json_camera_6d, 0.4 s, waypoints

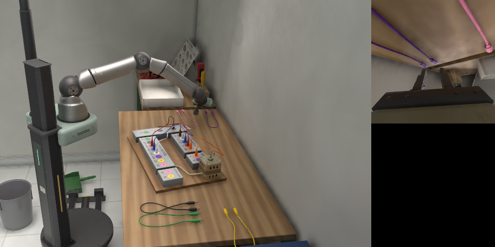R 122 -100 2293, 23 28 93, -94 -20 29, 33. Base. Camera 1805, 5 -90 -43
{"arm": {"position": [0.122, -0.100, 2.293], "rotation": [-0.263, 0.939, -0.221, -0.938, -0.195, 0.287], "gripper": 0.033}, "base": [0.000, 0.000, 0.000]}

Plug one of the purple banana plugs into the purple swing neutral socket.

{"arm": {"position": [0.126, -0.074, 2.331], "rotation": [-0.263, 0.939, -0.220, -0.938, -0.195, 0.287], "gripper": 0.033}, "base": [0.000, 0.000, 0.000]}
